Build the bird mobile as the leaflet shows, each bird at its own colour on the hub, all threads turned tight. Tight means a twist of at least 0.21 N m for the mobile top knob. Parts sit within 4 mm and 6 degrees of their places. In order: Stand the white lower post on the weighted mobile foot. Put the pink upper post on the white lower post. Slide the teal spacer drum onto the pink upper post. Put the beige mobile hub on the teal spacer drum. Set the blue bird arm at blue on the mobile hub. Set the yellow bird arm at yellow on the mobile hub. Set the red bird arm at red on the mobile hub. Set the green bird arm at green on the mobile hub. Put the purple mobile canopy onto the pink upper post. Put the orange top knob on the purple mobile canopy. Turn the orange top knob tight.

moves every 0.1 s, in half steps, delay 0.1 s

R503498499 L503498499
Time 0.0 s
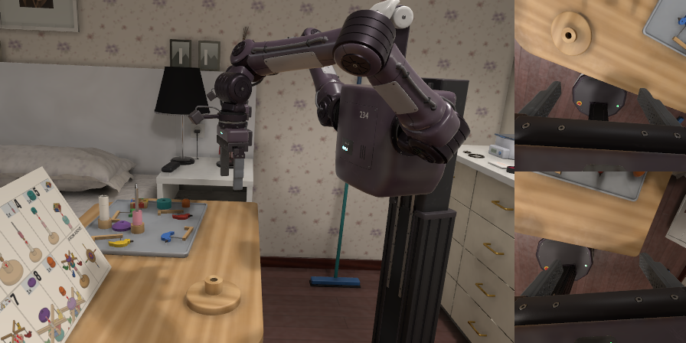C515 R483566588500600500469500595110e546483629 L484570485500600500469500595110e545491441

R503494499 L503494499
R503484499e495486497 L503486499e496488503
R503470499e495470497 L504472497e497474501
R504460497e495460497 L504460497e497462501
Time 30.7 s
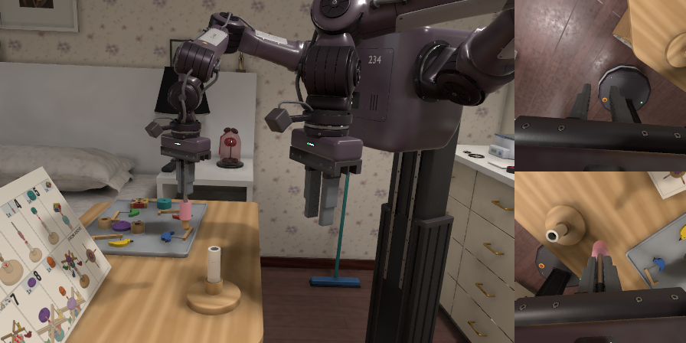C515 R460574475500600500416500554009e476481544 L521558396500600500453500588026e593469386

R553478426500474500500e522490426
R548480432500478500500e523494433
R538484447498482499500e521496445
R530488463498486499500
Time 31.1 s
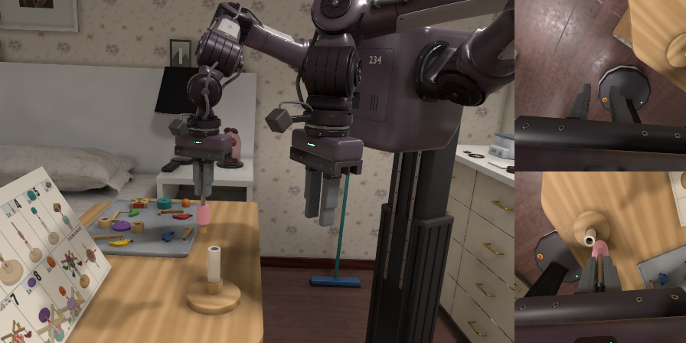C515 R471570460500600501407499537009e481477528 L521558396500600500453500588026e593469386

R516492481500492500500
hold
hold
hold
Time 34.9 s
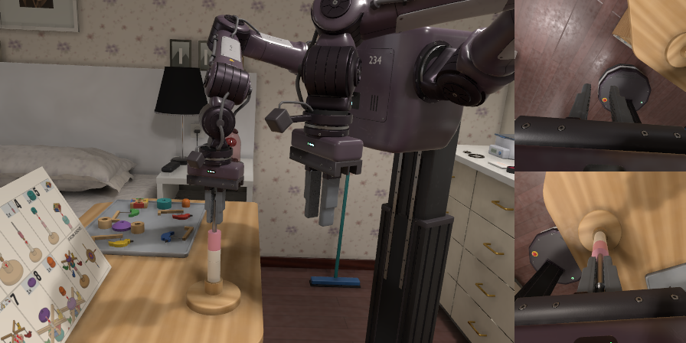C515 R477585458500600500404500528009e479485527 L521558396500600500453500588026e593470386

R501498503500500500514
hold
hold
hold
hold
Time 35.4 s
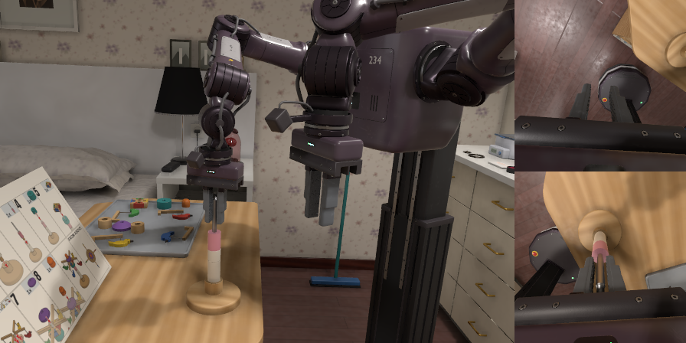C515 R477585458500600500404500528023e479485527 L521558396500600500453500588026e593470386

hold
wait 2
R503470504
R502438505500502500540
R499416511500504500540
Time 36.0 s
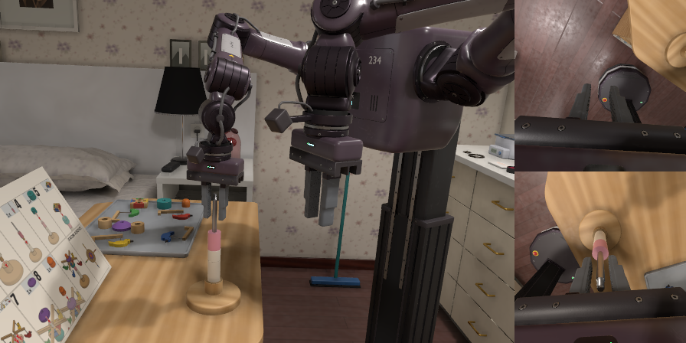C515 R477582458500600500404500528023e479484527 L521558396500600500453500588026e593470386

R495412522500506500540e511444523
R482440554500514500540e505448547
R469478583500520500540e493476572
R463504600500524500529e486500585
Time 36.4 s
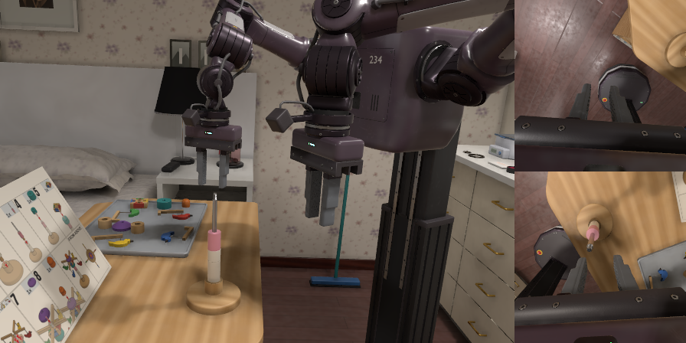C515 R475566464499600500406499534038e480473535 L521558396500600500453499588026e593469386

R462514602500524500500e487510583
R464520598501524498500e491516580
R465522597501524498500e497518577
R468524596500524500500e502518577
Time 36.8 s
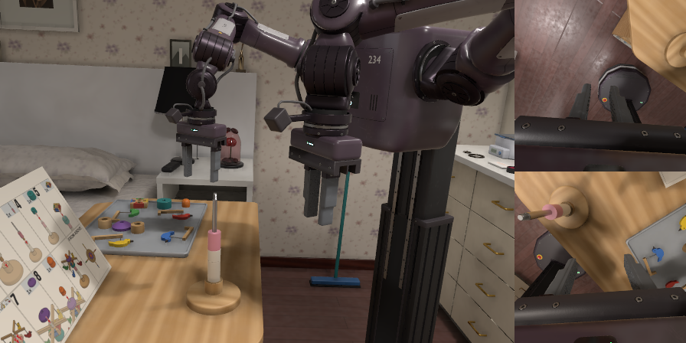C515 R465569487500600500415500553067e478474555 L521558396500600500453500588026e593469386

R468526596500524500500e505520574
R465526597500522500500e507530571
R463528596500522500500
R464530594502524501500
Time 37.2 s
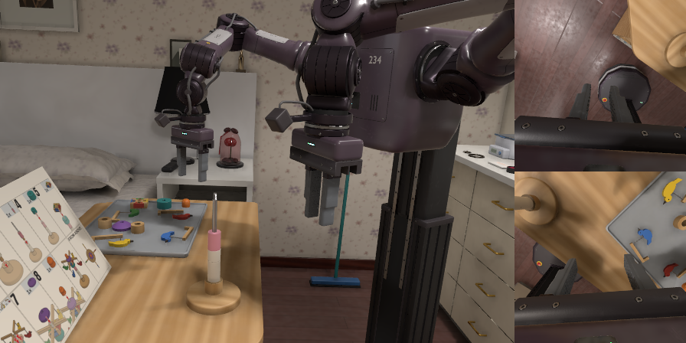C515 R457575508500600499426501567067e479479573 L521558396500600500453500588026e593470386

R466530595502524501500
R466530595500524500500
R467530593500524500500e522518549
R467532593502524501500
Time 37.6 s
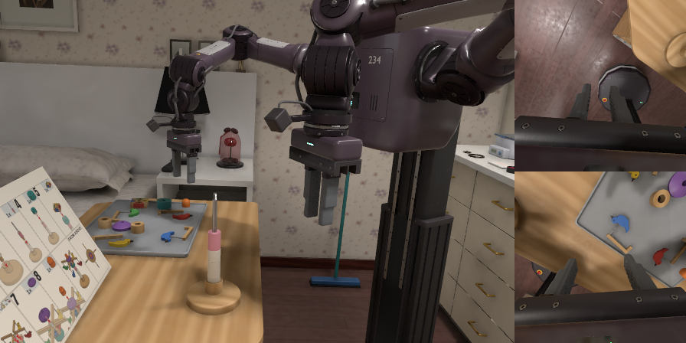C515 R449582529501600500439501580067e483486587 L521558396500600500453500588026e593470386

R466532590501524503500
R468534591500524500500
R467534593500524500500e518534531
R467534593500522500500e514534525
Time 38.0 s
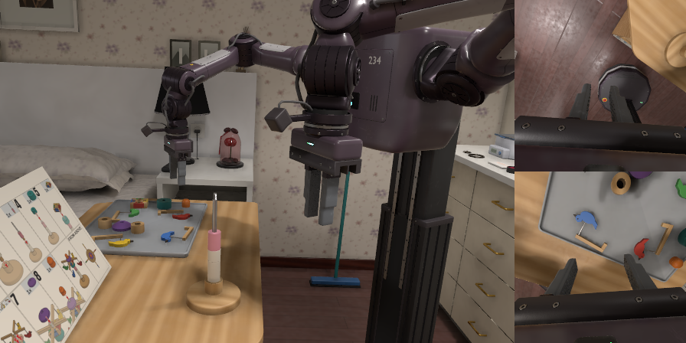C515 R440590549500600500455501589067e488491597 L521557396500600500453500588026e593470386

R468534591502522501500e510528516
R467536588501524503500e506524510
R467536588499524502500
R467536588500524500500
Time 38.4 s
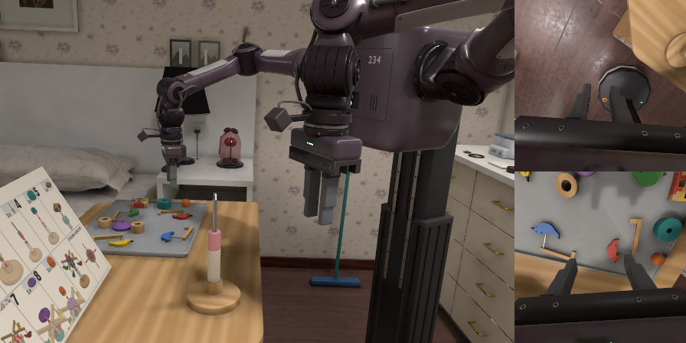C515 R432598569500600500472500596067e491498602 L521557396500600500453500588026e593470386

R468538589502524501500
R468540587502524501500
R469540585500524500500
R471540580499522502500
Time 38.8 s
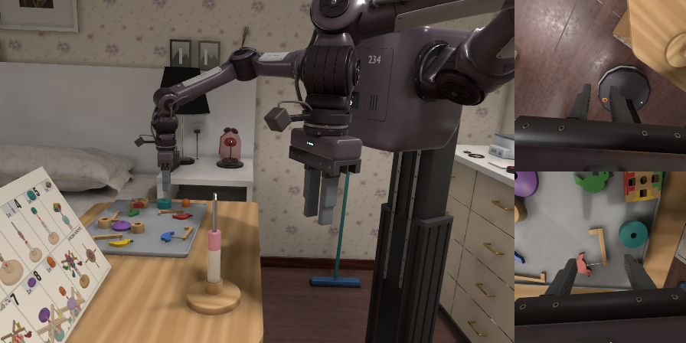C515 R424607589501600500490500599067e490502601 L521557396500600500453500588026e593469386

R477540569501518503500
R485538548502514501500
R492534525502510501500
R498520508
